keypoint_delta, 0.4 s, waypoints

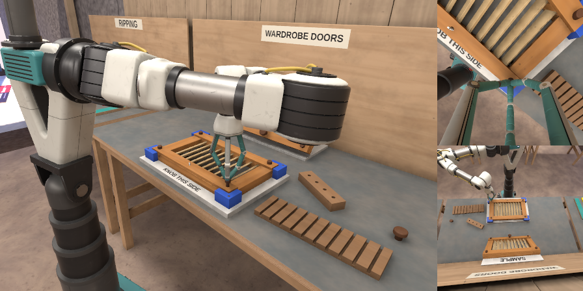R 29 459 762, 0 100 0, 84 0 -54, 0, tips 0 -5 197, 4 5 196, -7 5 197. Base. Camera 549, 0 42 91, 100 0 0

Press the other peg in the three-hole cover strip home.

R502527499499500496500500496t500500501i499499500m502499499 B500500500
